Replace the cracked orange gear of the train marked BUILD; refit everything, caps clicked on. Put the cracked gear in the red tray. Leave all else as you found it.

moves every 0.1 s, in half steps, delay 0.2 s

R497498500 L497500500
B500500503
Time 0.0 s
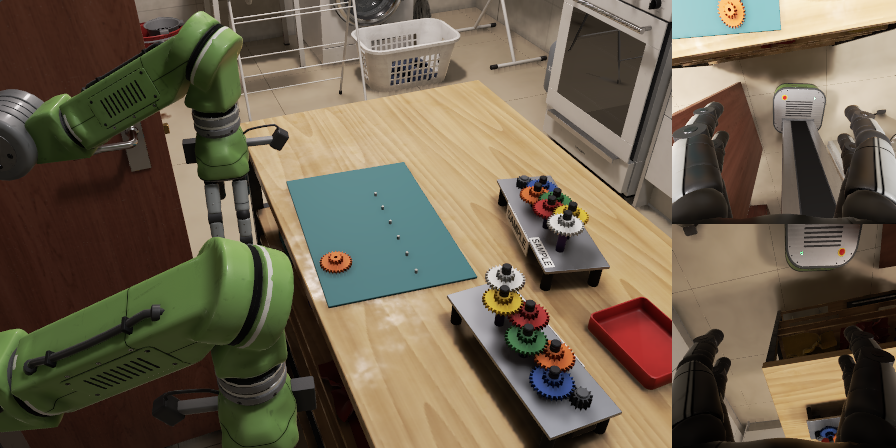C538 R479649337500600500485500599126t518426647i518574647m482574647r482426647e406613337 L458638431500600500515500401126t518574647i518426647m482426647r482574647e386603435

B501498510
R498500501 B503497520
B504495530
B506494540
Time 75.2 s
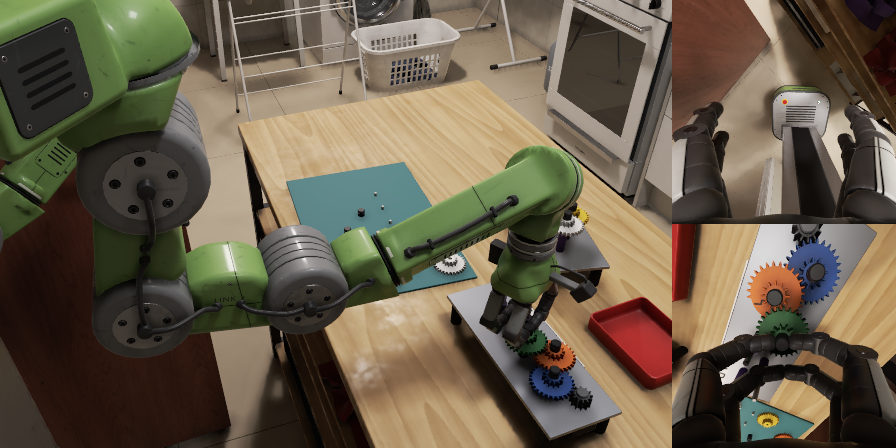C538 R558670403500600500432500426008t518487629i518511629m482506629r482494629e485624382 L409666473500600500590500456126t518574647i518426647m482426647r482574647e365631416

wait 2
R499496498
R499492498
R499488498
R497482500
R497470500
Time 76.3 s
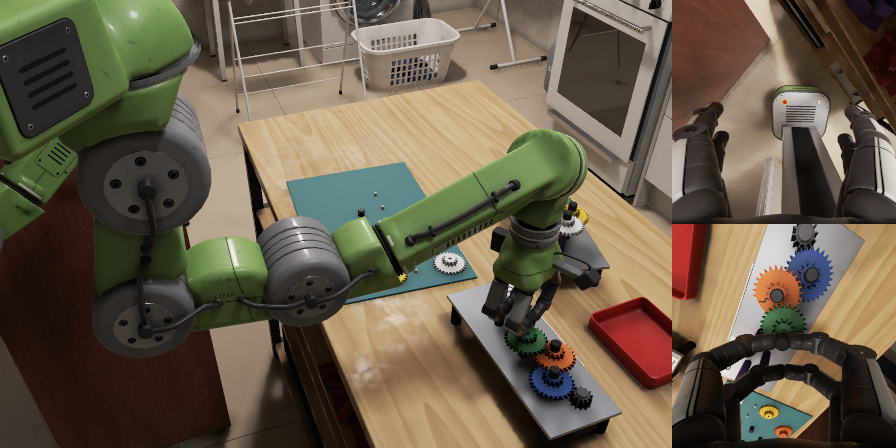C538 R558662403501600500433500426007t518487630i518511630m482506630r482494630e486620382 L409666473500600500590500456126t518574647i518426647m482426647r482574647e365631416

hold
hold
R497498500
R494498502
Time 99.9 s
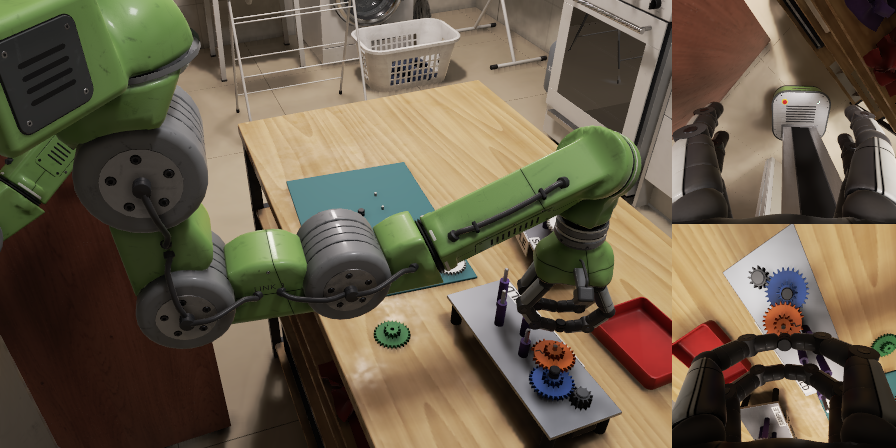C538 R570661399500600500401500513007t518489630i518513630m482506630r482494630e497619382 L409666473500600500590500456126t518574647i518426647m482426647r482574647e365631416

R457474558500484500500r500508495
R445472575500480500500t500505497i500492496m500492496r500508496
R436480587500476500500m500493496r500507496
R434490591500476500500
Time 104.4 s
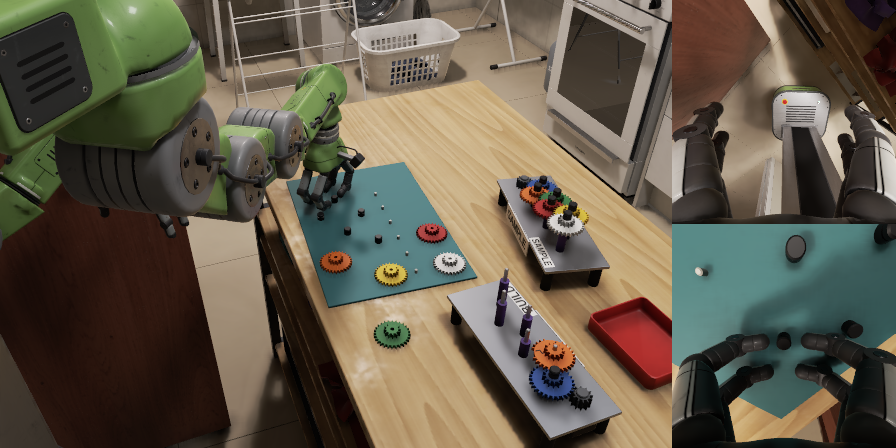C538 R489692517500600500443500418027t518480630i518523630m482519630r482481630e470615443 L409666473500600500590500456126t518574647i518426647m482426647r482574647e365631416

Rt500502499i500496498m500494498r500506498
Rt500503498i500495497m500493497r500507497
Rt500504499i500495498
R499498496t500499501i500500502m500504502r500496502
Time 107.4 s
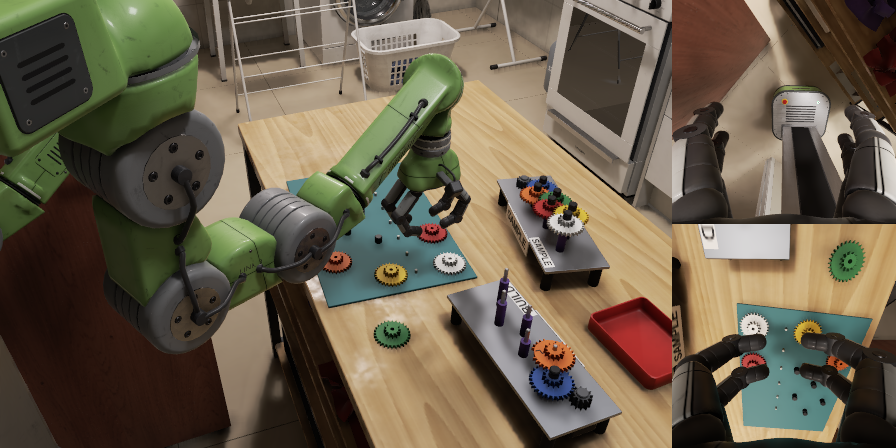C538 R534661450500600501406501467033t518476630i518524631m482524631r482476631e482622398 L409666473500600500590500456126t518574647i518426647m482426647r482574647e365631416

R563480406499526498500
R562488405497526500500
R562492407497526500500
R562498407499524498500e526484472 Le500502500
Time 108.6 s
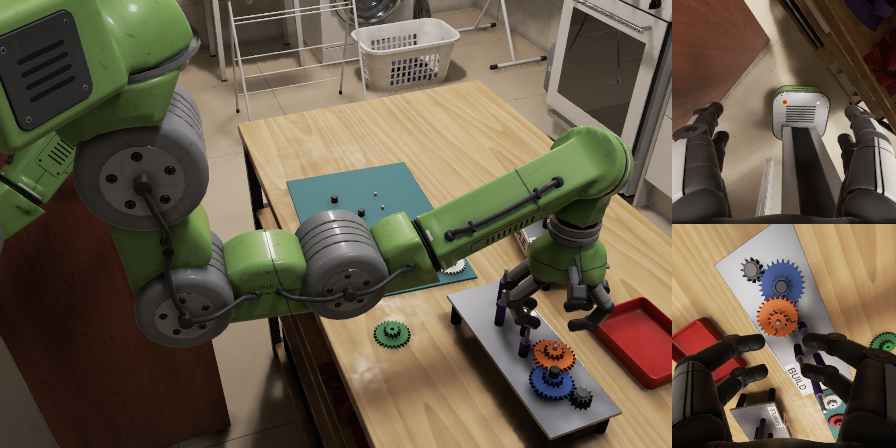C538 R570664399499600500401499514034t518475630i518525631m482525631r482475631e497620382 L409666473500600500590500456126t518574647i518426647m482426647r482574647e365631416

hold
hold
hold
hold
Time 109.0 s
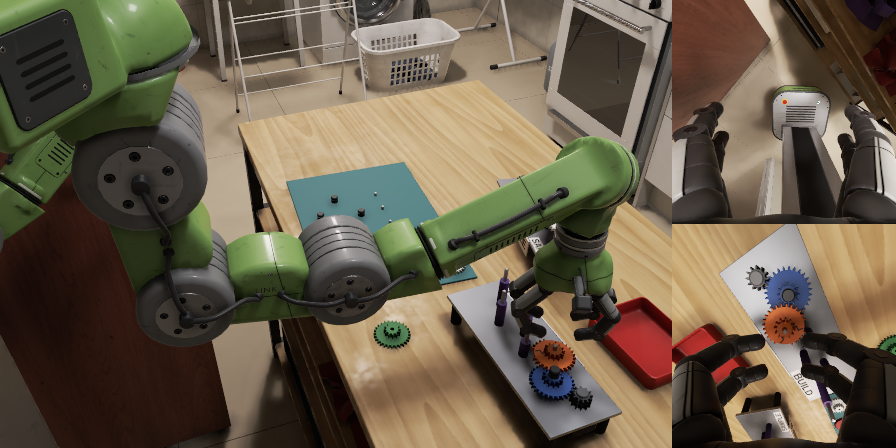C538 R570665399500600500401500515034t518475630i518525631m482525631r482475631e497621382 L409666473500600500590500456126t518574647i518426647m482426647r482574647e365631416

R496498501
hold
hold
hold
R497508500500492500500
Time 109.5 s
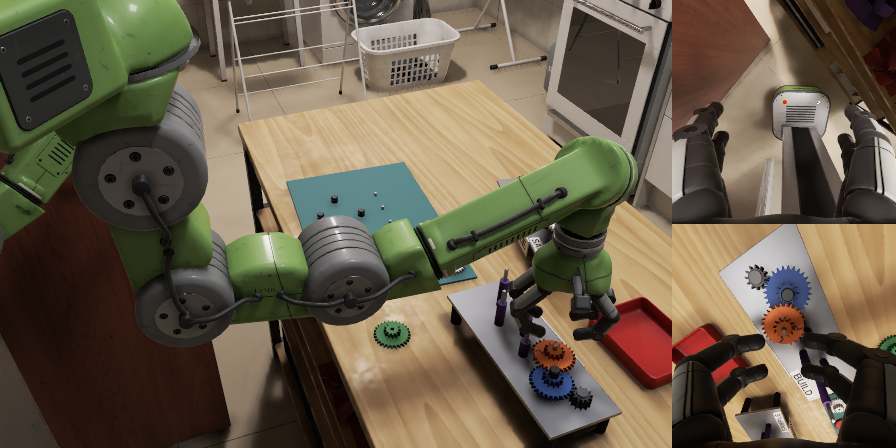C538 R570665399500600500401500515034t518475630i518525631m482525631r482475631e497621382 L409666473500600500590500456126t518574647i518426647m482426647r482574647e365631416

R494518499500482500500
R493526501500480500500
R494530499500486500500
R494530499500492500500
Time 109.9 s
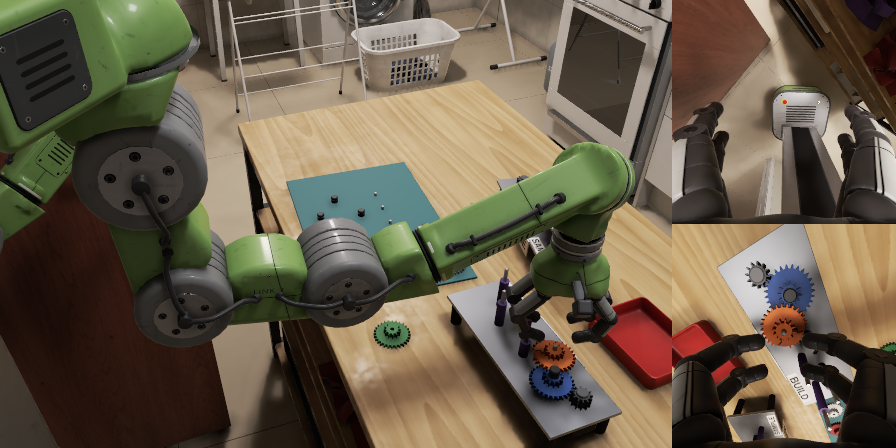C538 R570668399500600500400500505034t518475630i518525631m482525631r482475631e496623382 L409666473500600500590500456126t518574647i518426647m482426647r482574647e365631416

R497524500t500503501i500497500m500497500r500503500
R497516500t500505501i500495500m500495500r500505500
R497508500t500505500i500495500m500495500r500505500
Ri500495500m500495500r500505500
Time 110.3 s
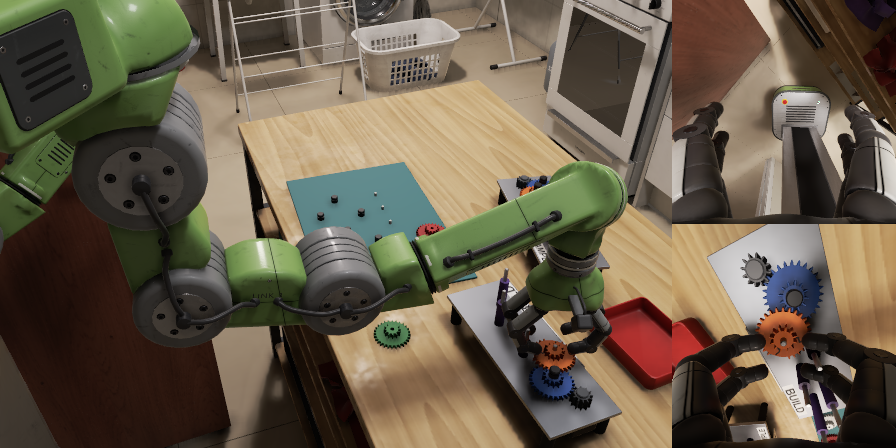C538 R569674399500600500400500501030t518477631i518523631m482523631r482477631e496625382 L409666473500600500590500456126t518574647i518426647m482426647r482574647e365631416

Rt500502500i500495500m500495500r500505500
Rt500497500i500495500m500495500r500505500
Ri500501500m500495500r500505500
Rm500495500r500505500
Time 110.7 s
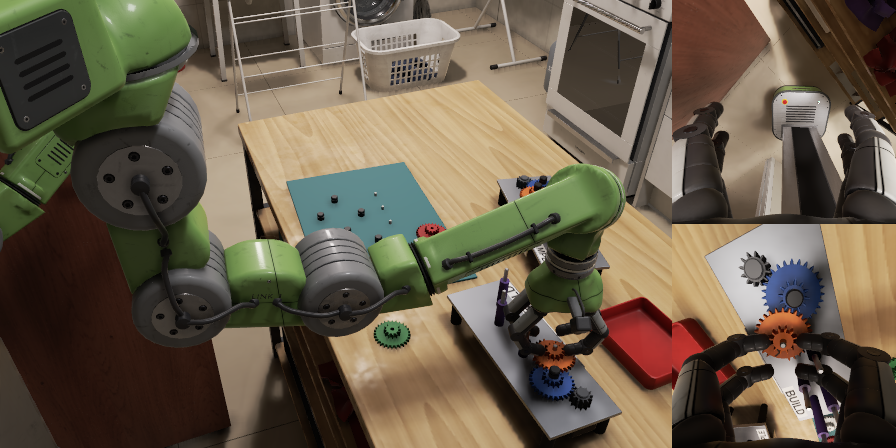C538 R569674399500600500400500502023t518480631i518519630m482518631r482482631e495626382 L409666473500600500590500456126t518574647i518426647m482426647r482574647e365631416

Rm500495500r500505500
Rm500495500r500505500
Rm500495500r500505500
Rm500495500r500505500
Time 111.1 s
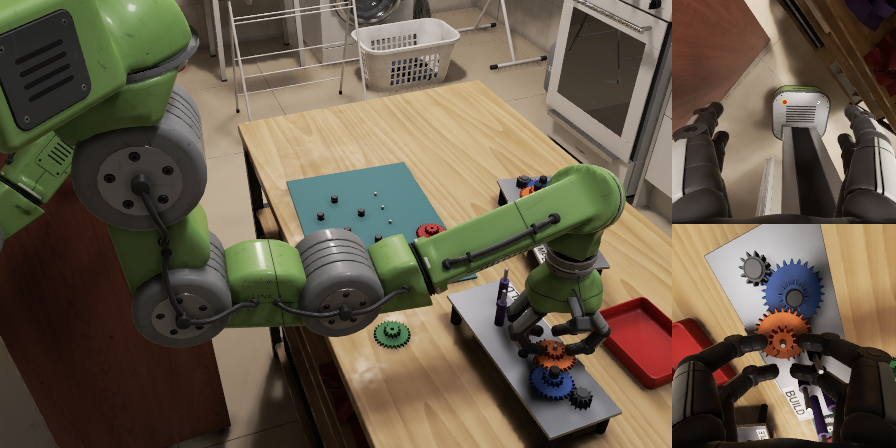C538 R569674399500600500400500502026t518477630i518520630m482512631r482488631e495626382 L409666473500600500590500456126t518574647i518426647m482426647r482574647e365631416

Rm500495500r500505500
Rt500502501m500497500r500503500
Rt500506499i500496499m500496497r500504497
Rt500509497i500491496m500492494r500508494
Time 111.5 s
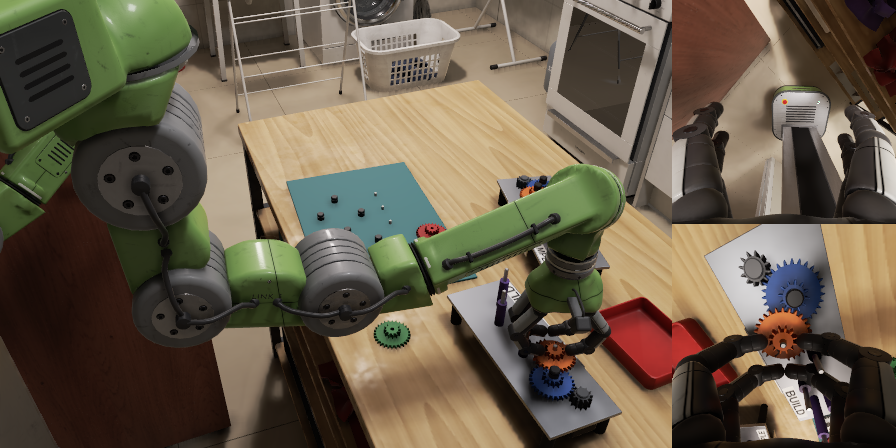C538 R569674399500600500400500502026t518478630i518520630m482507631r482493631e495626382 L409666473500600500590500456126t518574647i518426647m482426647r482574647e365631416

Rt500510496i500488494m500489492r500511492
Rt500508497m500490494r500510494
Rt500508498i500489496r500509495
Rt500508497i500488495m500489494r500511494
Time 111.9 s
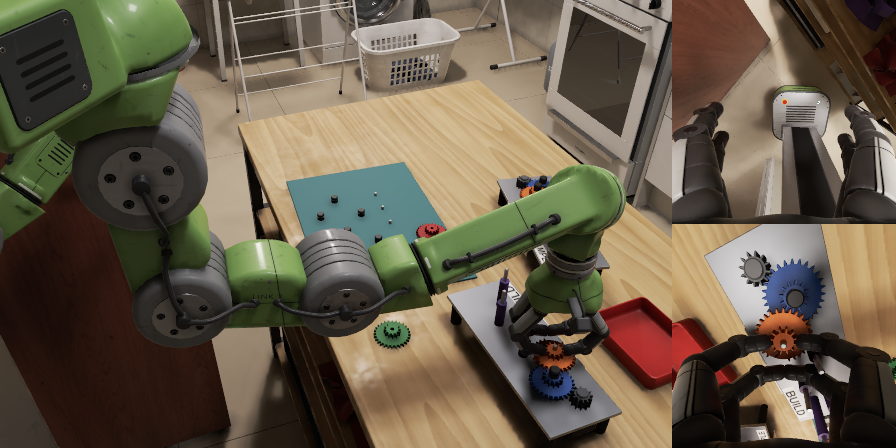C538 R569674399500600500400500501021t518482629i518519629m482506629r482494629e495626382 L409666473500600500590500456126t518574647i518426647m482426647r482574647e365631416

R496498498t500509497i500487495
R496486498
R497472500
R497460500
R497456500
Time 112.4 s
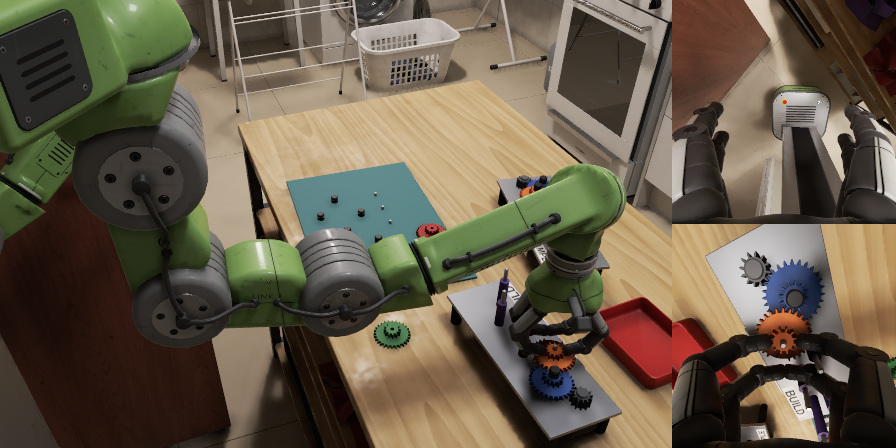C538 R569672399500600500400500501020t518482631i518519630m482506630r482494630e496624382 L409666473500600500590500456126t518574647i518426647m482426647r482574647e365631416

R496456498
R500458500
R510464503500504500500
R519470508502510499500
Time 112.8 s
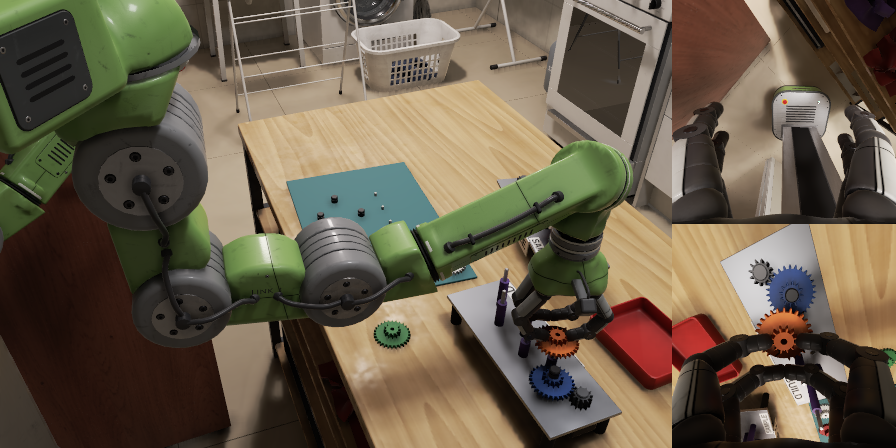C538 R569664399500600500400500502020t518482631i518519631m482506630r482494630e496620382 L409666473500600500590500456126t518574647i518426647m482426647r482574647e365631416

R530484512502520496500
R538494516504528492500
R542502518504534489500
R542506518504536489500
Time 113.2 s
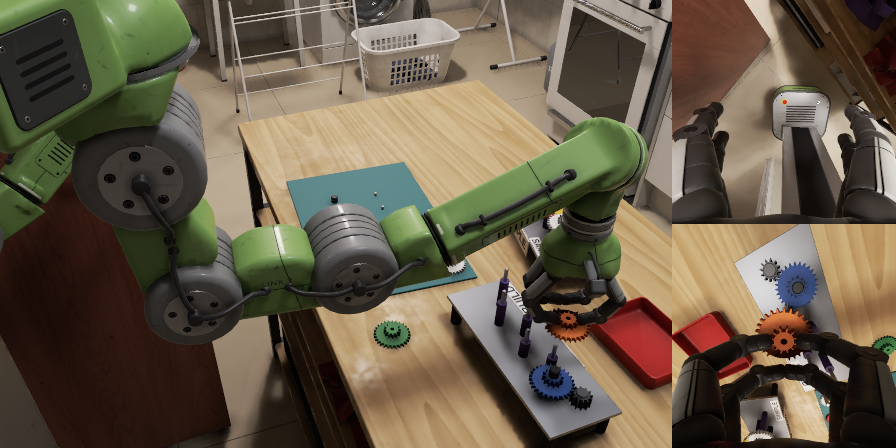C538 R574660401502600501401502512020t518482631i518519631m482506630r482494630e502618384 L409666473500600500590500456126t518574647i518426647m482426647r482574647e365631416

R545510518505536491500
R545510518507536489500
R546514519507534489500
R548518518507534489500
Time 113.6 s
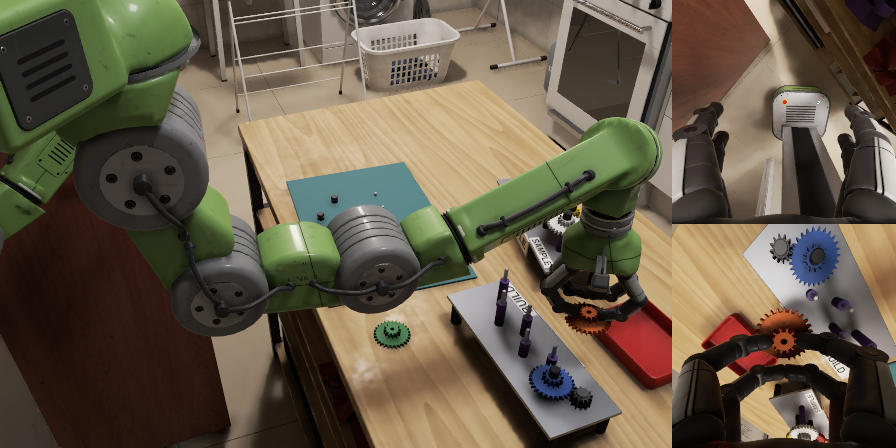C538 R584661405508600502407507536020t518482631i518519631m482506630r482494630e508620386 L409666473500600500590500456126t518574647i518426647m482426647r482574647e365631416

R548518518508536488500
R548520518510536490500
R548522518510536490500
R548524518510534490500
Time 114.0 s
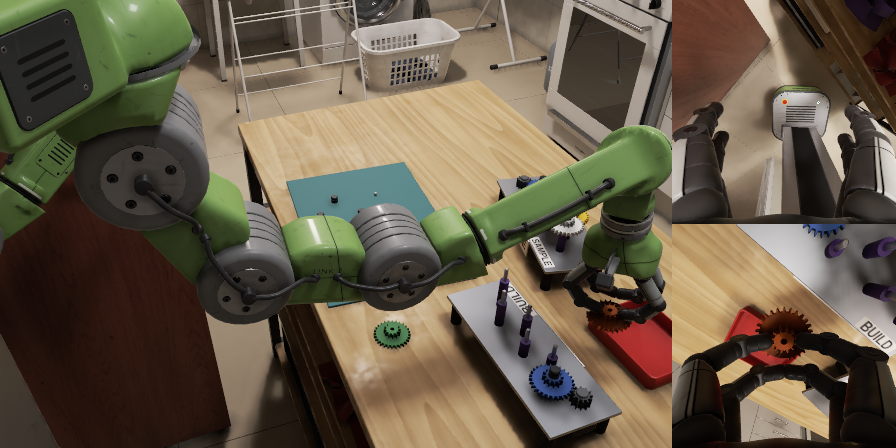C538 R595666409515599504420510559020t518482631i518519631m482506630r482494630e513621388 L409666473500600500590500456126t518574647i518426647m482426647r482574647e365631416

R547526521510534490500
R546526519513534490500
R542522518511530491500
R533518512509524493500
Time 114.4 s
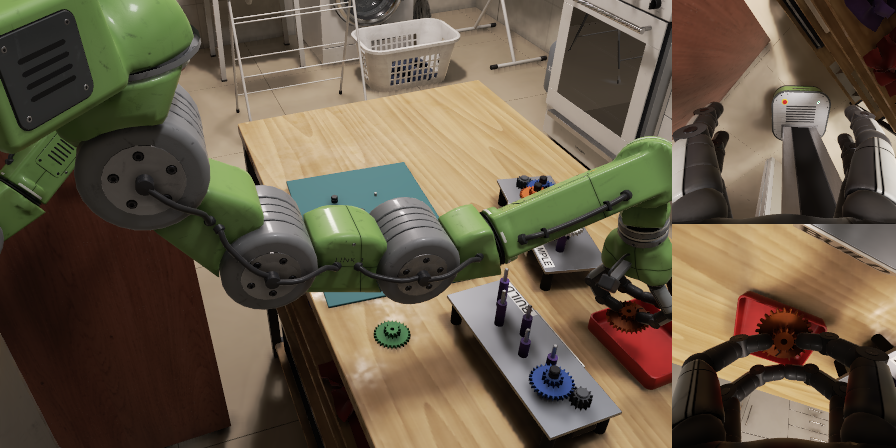C538 R606671414522597506437509577020t518482631i518519631m482506630r482494630e519619390 L409666473500600500590500456126t518574647i518426647m482426647r482574647e365631416

R519508508505514493500
R504502502502506496500
hold
hold
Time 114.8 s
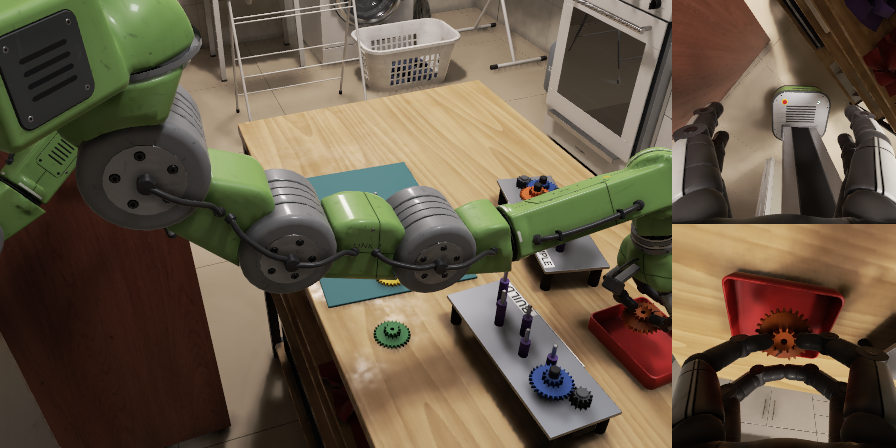C538 R612675416526596507449507586020t518482631i518519631m482506630r482494630e521617391 L409666473500600500590500456126t518574647i518426647m482426647r482574647e365631416

R497512492
R497530487
R498542488
R499540493
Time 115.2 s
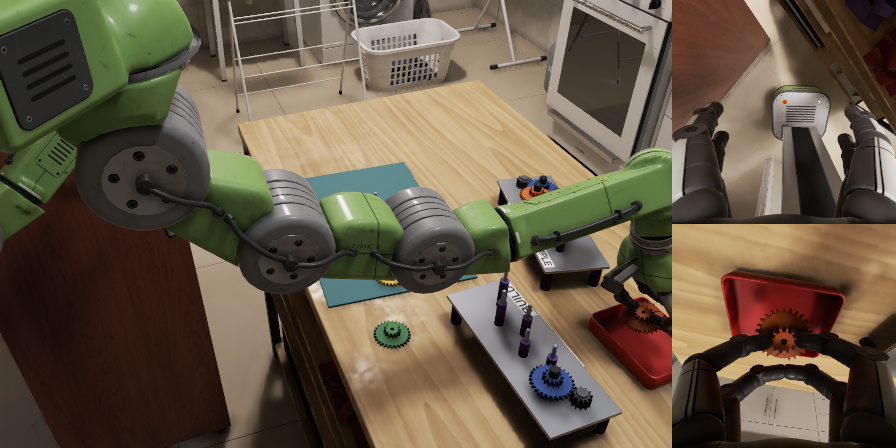C538 R612676415527596507450508586020t518482631i518519631m482506630r482494630e521619390 L409666473500600500590500456126t518574647i518426647m482426647r482574647e365631416

R498538497
R496532498t500506497i500490495m500491495r500509495
R494520499t500502499i500496499m500497499r500503499
Rt500499500i500501500m500501500r500499500
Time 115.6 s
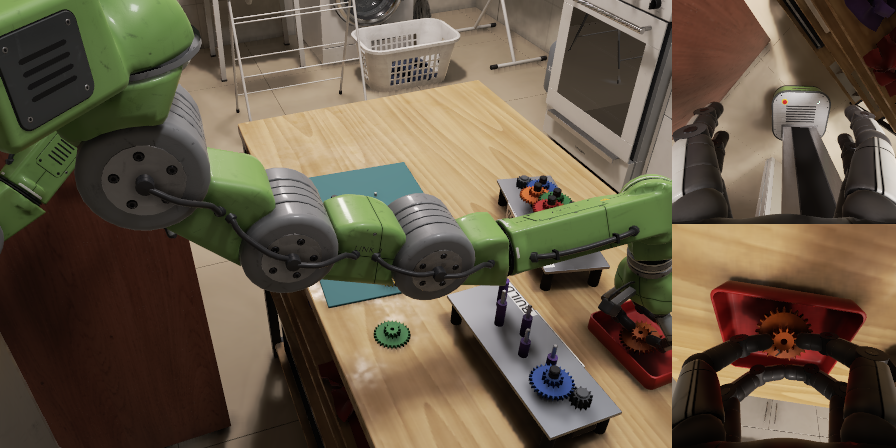C538 R612685414526596507449508586020t518482631i518519631m482506630r482494630e521620390 L409666473500600500590500456126t518574647i518426647m482426647r482574647e365631416

Rt500499500
Rt500498500i500502500m500502500r500498500
Rt500498500i500502500m500502500r500498500
Rt500494501i500506500m500507500r500493500
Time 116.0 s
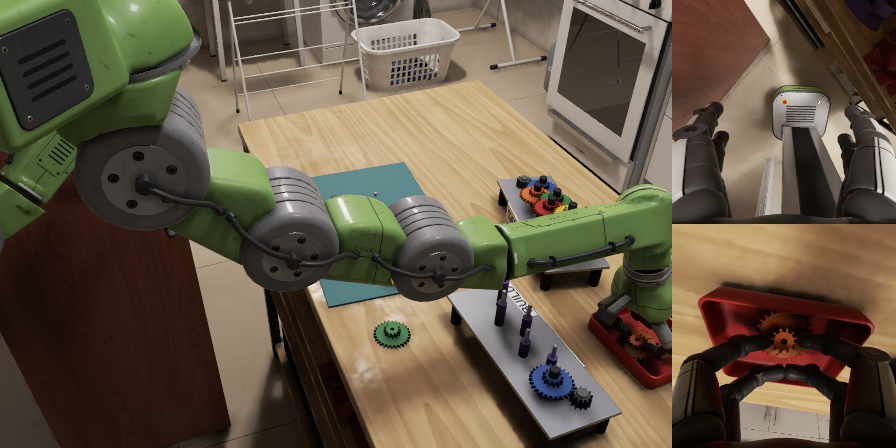C538 R612687414527596507450508586024t518481631i518521631m482507630r482493630e521620390 L409666473500600500590500456126t518574647i518426647m482426647r482574647e365631416

Rt500492500i500509499m500516500r500484500
Rt500496499i500506499m500515500r500485500
Ri500502499
Rt500502499i500498500
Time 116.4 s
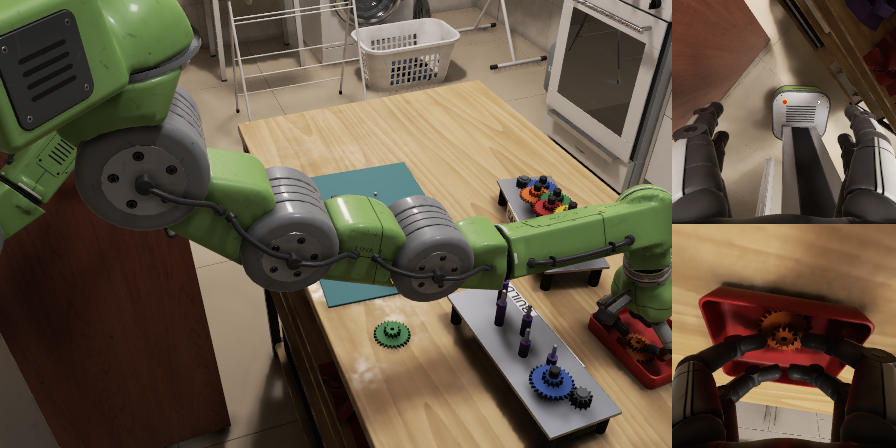C538 R612687414527596507450508586037t518474631i518527631m482517630r482483630e521620390 L409666473500600500590500456126t518574647i518426647m482426647r482574647e365631416

Ri500497500
Rr500499500
Rm500501500
hold
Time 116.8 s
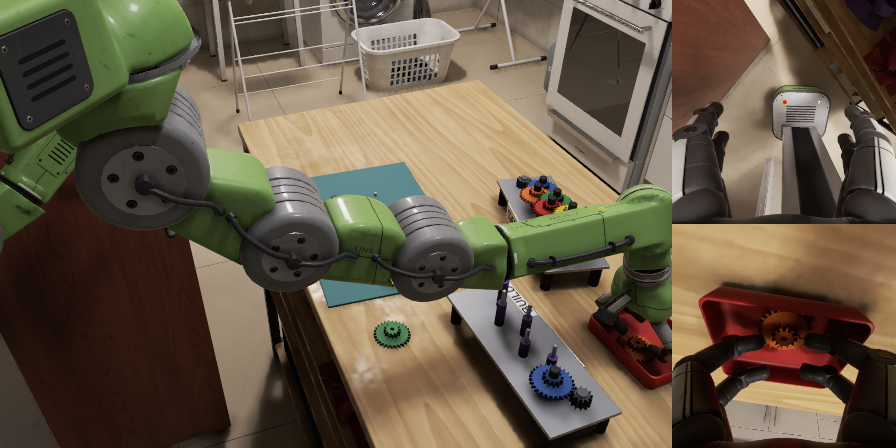C538 R612687414527596507450508586034t518475630i518526630m482524630r482476630e521620390 L409666473500600500590500456126t518574647i518426647m482426647r482574647e365631416

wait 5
R496476498
R494454499
R481438508500496500500
R461434516497490502500
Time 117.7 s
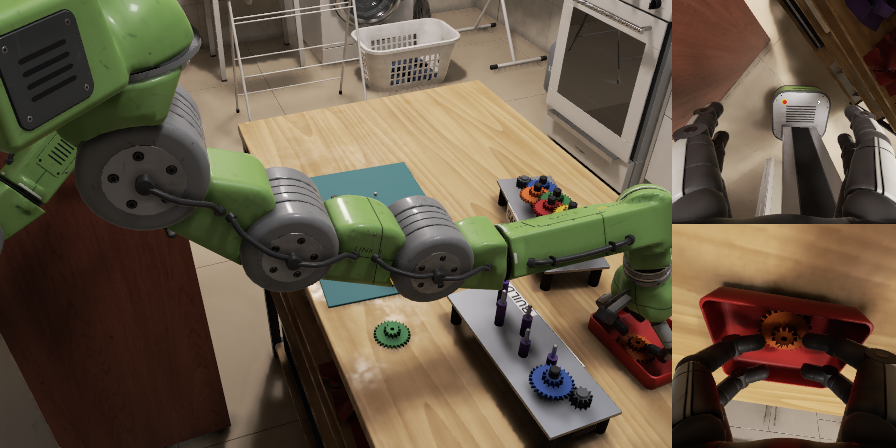C538 R612684414527596507450508586034t518475630i518525630m482525630r482476630e520620390 L409666473500600500590500456126t518574647i518426647m482426647r482574647e365631416

R436436528492480503500
R416440539491474505500
R407446544491470505500
R404446546491468505500
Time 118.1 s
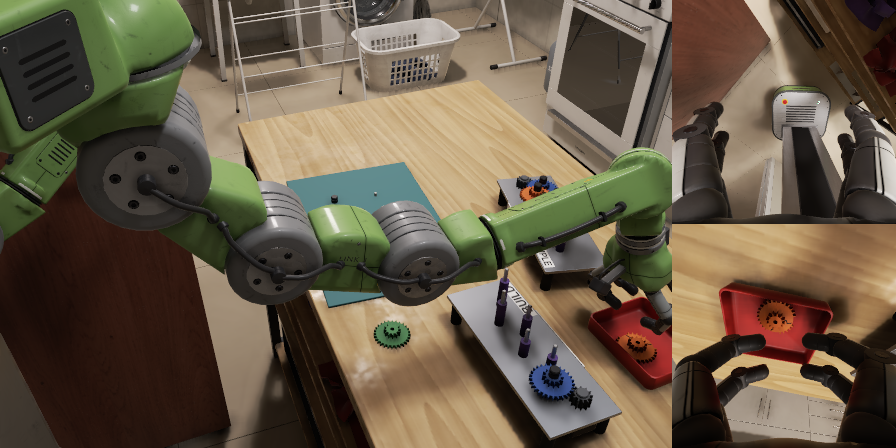C538 R603672418525596507441510580034t518475630i518525630m482525630r482476630e512624392 L409666473500600500590500456126t518574647i518426647m482426647r482574647e365631416

R401450546491468507500
R401452546491468507500
R399462547491468507500
R398472548491466507500
